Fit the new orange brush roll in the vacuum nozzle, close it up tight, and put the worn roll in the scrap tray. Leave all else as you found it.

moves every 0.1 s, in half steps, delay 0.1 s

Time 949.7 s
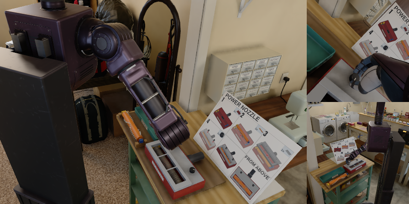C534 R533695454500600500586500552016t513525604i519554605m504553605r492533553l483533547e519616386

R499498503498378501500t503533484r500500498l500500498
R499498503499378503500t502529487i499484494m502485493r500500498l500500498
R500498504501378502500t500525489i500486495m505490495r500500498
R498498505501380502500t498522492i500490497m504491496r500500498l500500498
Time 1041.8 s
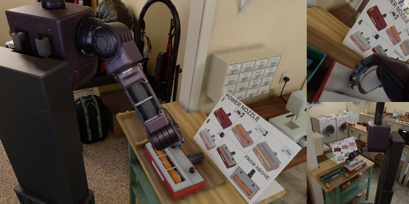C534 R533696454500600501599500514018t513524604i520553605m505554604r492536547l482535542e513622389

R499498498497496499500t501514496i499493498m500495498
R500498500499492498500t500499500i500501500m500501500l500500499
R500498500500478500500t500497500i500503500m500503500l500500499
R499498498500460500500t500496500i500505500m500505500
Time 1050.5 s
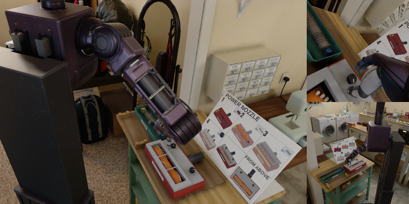C534 R534691454500600500571500570045t512511604i520569605m505568605r492534551l482533546e527607383

R512488471500394500500
R514498469500382500500l500500501
R512500470500382500500r500500502l500500501
R512500470500382500500
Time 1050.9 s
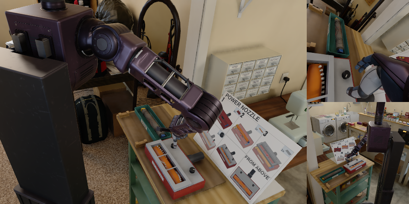C534 R536686449501600500518500598046t512510604i520569605m505568605r492535554l482534549e538592383

R515500468498380501500
R517500466498380501500r500499501e515496550
R515500466496382501500
R512500465498380501500l501499500
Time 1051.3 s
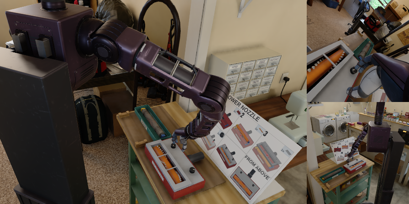C534 R539686443501600501442499582046t512510604i520569605m505568605r492534555l482534549e544586392

R513500467498382501500
R513500467497382499500
R514500469497380499500l500500501
R514500471497380499500
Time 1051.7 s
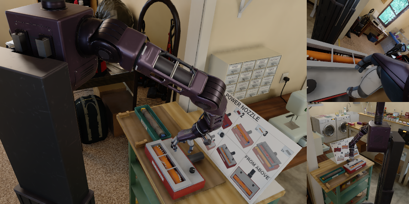C534 R541687436500600501401500516046t512510604i520569605m505568605r492534556l482533550e544590401

R514500469497382499500
R514500469497380499500
R512500470497380499500e504494526
R512500471497382499500e507486523
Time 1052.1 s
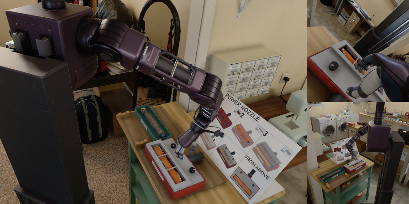C534 R544687430500600501420500439046t512510604i520569605m505568605r492534556l482533550e544592409

R512500471500382500500e509482512
R514500469500380500500
R514500469499380498500
R514500469499382498500
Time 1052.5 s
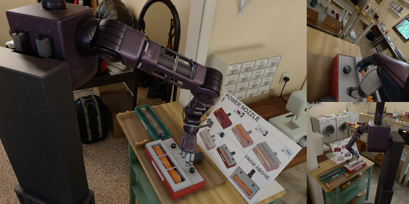C534 R547687424499600500488500401046t512510604i520569605m505568605r492534556l482533550e546589411

R511502472500394500500
R508504477500412500500
R505506485499440498500
R502504493499470498500
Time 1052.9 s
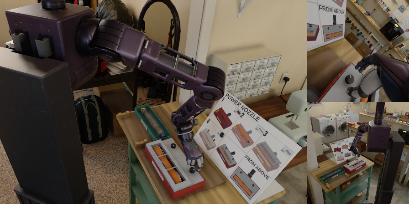C534 R550687418499600500557500418046t512510604i520569605m505568605r492534556l482533550e546586406

hold
hold
R498498501
hold
R498504501t500512500i500488500m500489500
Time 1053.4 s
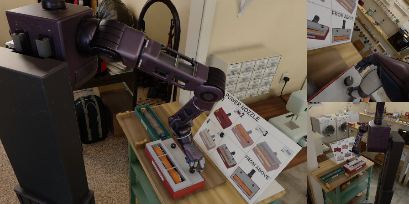C534 R550688417500600500567500426046t512510604i520569605m505568605r492534556l482533550e546587406

R498516501
R498526501t500512500i500488500m500488500
R498528501t500505500m500495500
R496524501i500496500m500496500
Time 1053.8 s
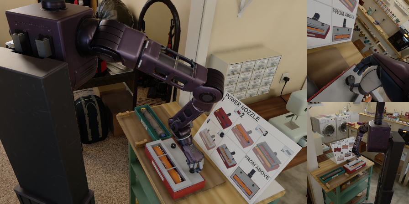C534 R550691417500600500567500426024t512521604i520557606m505558605r492534556l482533550e545589407

R498514501t500503500m500497500
R498508501t501507498i499496499m500497499r500500499l500500499
Rt501509498i499495499r500500498
R498502501500504500500t501511497i499493498m500495498l500500498
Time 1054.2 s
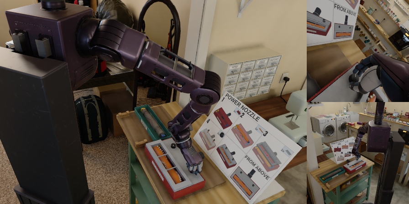C534 R550694417500600500567500426019t512522605i520554606m505554605r492534556l482533550e544591408

R498500501500506500500t501511497r500500498
R498500501500516500500t501512497i499493498m500494499l501500498
R498500501500530500500t502514496i499492498m500494498r500501498
R500500500500558500500t502515496l500501498
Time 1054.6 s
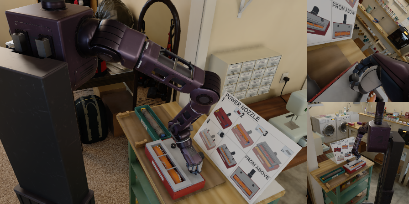C534 R550694418500600500564500423018t512523604i520553605m505554605r492534553l482533548e544591408

R500502500500588500500t503516495i499492497m499493497r500501498
R498502501500612500500t503517495i498491497
R498500501500620500500t504519494m499492497r500500498l500500499
R498500501500624500500t504520494i498491497m500492497
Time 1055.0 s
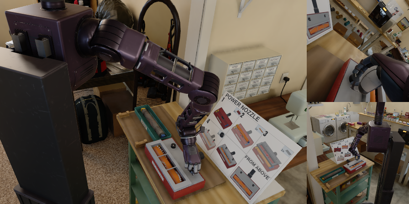C534 R550694417500600500515500401017t511523604i520552605m505553605r492535551l482534546e544593410

R498500501500624500500t504520493i499490497r500501498l500500499
R498500501500622500500t504521492i499489496m500491496l500501499
R498500501500624500500t505522492i498488496m500490496l500501498
R498502501500624500500t505523492r500501498
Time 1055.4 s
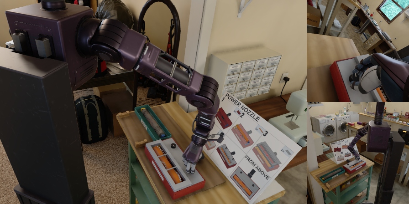C534 R550694418500600500437500422016t511524604i520553605m505553605r492535549l482534545e542595409

R497500499502622499500
R499500498502622499500t504521493
R500500500500622500500t503519494i498489497m499492497l500500499
R500502500500622500500t503517495i499491497m499493497
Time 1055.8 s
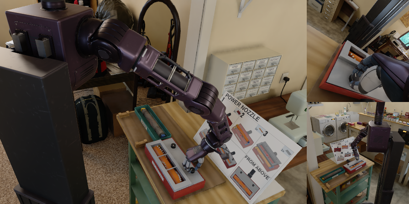C534 R550694418500600500400500495017t512524604i520553605m505553605r492536548l481535544e541597402

R500502500500624500500t503515495e497476437
R498500501500624500500t503513496i499492497m500495498
R498500501500624500500
R498500501502620499500t503518494i498489496m500493497
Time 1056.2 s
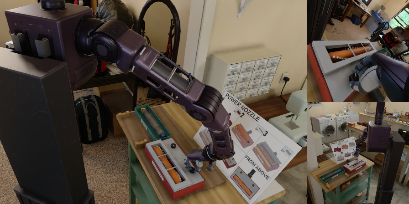C534 R550695418500600500429500570017t513524604i520553605m504553604r492536547l481535543e540593390

R498500501502614499500t503524491i497487495m500490496
R498502501500606500500t503527489i497485495m500489495
R496502501498590501500t503528489
R497502503498578501500t503527489
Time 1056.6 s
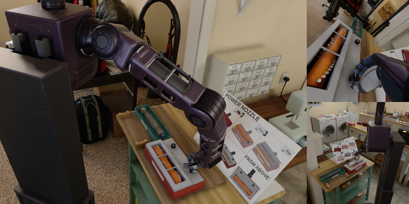C534 R550695418500600501499499600016t513524604i520553605m505552604r492536547l481535543e537589377

R495502504500574500500t503525490i498486495m500490496
R495502504502580499500t504522492i498489496m500492497e341596425
R498500501502590499500t504518494i499492497m500494498e319614460
R500500500499600498500t505514496i499493498m500495498e316620508
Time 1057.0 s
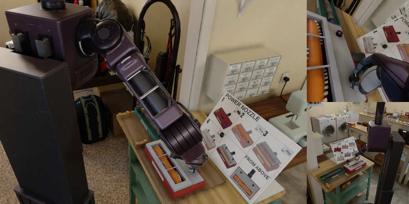C534 R550695418499600500550500587016t511524604i520552605m505553605r492536547l481535543e517600361

R501502502499610498500t503511497i499493498m500496498
R499502503497612499500m500496499e349608596
R496502501497604499500e403574596
R497502503497580499500t501515496i498490497m500494498e454542570
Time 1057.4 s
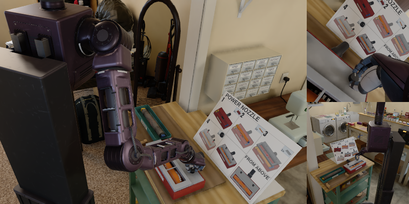C534 R550694417499600501594501533017t514524604i521554606m505553605r492536547l481535543e483623369

R499502503499544498500t501519493i497487495m500491496
R499502503499516498500t501520493i497486495
Ri497487496
Rt502522492i498486495m499491496
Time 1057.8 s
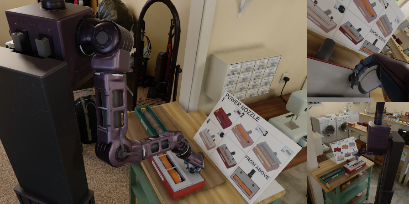C534 R550695417499600500600501497016t514524604i520554605m505552605r492536547l481535543e477628378

Rt501519493i498488496m499492497
R499500503499496498500t500508498i499495499m500497499e510496492
R499500503500490500500t500499500i499501500m501501500e518490480
R499500503500474500500t500497500i500503500m501503500e537476457
